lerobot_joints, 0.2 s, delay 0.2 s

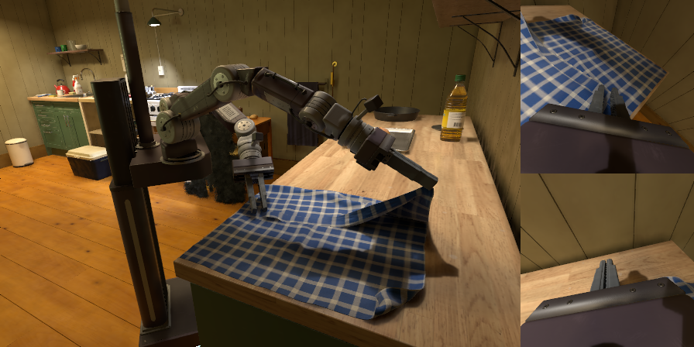R joints 54 56 55 43 12 -47, 516 -758 1052, 62 -61 -49, -71 -71 0, 2. L joints -68 73 42 62 27 -77, 231 -516 934, -11 -82 -57, -99 13 0, 16. Torso joints 639. Camera 52 -1214 1297, 24 90 -35, 96 -28 -5
{"right_j1.pos": 54.2, "right_j2.pos": 55.6, "right_j3.pos": 55.2, "right_j4.pos": 43.3, "right_j5.pos": 11.9, "right_j6.pos": -47.1, "right_grip.pos": 2, "left_j1.pos": -67.9, "left_j2.pos": 73.0, "left_j3.pos": 41.7, "left_j4.pos": 62.5, "left_j5.pos": 27.2, "left_j6.pos": -77.2, "left_grip.pos": 14, "t1.pos": 639.4}

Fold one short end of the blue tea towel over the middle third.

{"right_j1.pos": 54.2, "right_j2.pos": 55.6, "right_j3.pos": 55.2, "right_j4.pos": 43.4, "right_j5.pos": 11.9, "right_j6.pos": -47.2, "right_grip.pos": 3, "left_j1.pos": -67.7, "left_j2.pos": 71.4, "left_j3.pos": 44.9, "left_j4.pos": 65.4, "left_j5.pos": 26.7, "left_j6.pos": -80.7, "left_grip.pos": 33, "t1.pos": 639.5}
